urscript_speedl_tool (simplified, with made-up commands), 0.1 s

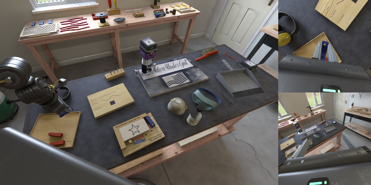R 508 168 -94, 14 29 95, 99 -7 -13, 110. L -352 542 353, 5 96 28, 75 15 -64, 19. Base. Head 20 50. Camera 668, 0 77 64, 100 0 0

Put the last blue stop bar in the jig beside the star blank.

right: speedl(in_tool([0.000, 0.000, 0.000, 0.00, 0.00, 0.00]), a=5)
right: rq_move(0)
left: speedl(in_tool([0.189, 0.140, 0.001, -0.01, 0.04, 0.21]), a=5)
left: rq_move(254)
set_base([0.000, 0.000, 0.00])
set_head([0.00, 0.00])
